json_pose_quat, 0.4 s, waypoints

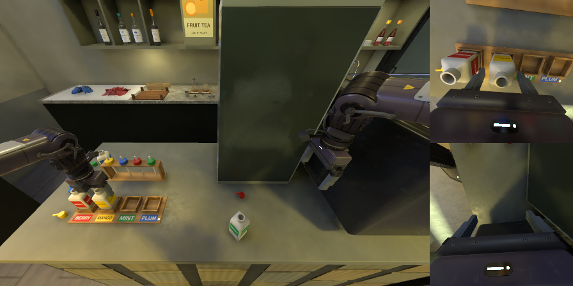R 464 -340 262, 0 0 -100, 100 -3 0, 110. L 474 475 108, 1 0 -100, 0 -100 0, 72. Base. Camera 142 1 647, 78 0 -63, 0 -100 0
{"right": {"position": [0.464, -0.340, 0.262], "rotation": [0.001, 0.718, 0.696, -0.001], "gripper": 0.110}, "left": {"position": [0.474, 0.475, 0.108], "rotation": [0.002, 1.000, 0.001, 0.003], "gripper": 0.072}, "base": [0.000, 0.000, 0.000]}

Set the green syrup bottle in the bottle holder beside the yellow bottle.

{"right": {"rotation": [0.000, 0.718, 0.696, 0.000]}, "left": {"position": [0.466, 0.430, 0.182], "rotation": [0.003, 0.998, 0.056, 0.000], "gripper": 0.076}}
